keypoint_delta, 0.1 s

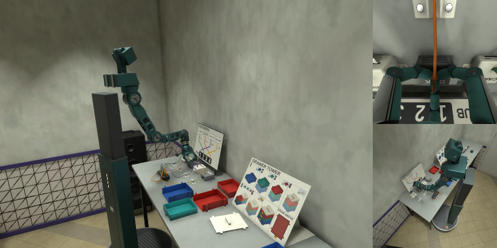R -10 789 1963, 25 96 10, 12 -13 98, 8, tips 0 -15 135, 13 7 135, -5 3 132. Base. Camera 825, -1 23 97, 100 6 0

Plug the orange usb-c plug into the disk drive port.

R512494505468505483470508492t500498499i501501499m497502500 B500500500
